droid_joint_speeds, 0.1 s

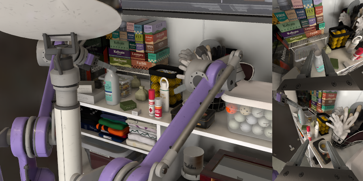R joints 5 -12 60 59 62 101, 429 -32 1383, 48 72 -50, 83 -56 0, 61. L joints 36 -7 60 59 55 107, 481 319 1388, 84 -22 -50, -26 -96 -1, 28. Torso joints 321. Camera -497 -502 1779, 76 55 -36, 57 -82 -4

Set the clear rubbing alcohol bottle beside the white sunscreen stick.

[0.00, 0.00, 0.00, 0.00, 0.00, 0.00, 0.24, 0.00, 0.00, 0.00, 0.00, 0.00, 0.00, 0.73, 0.000]
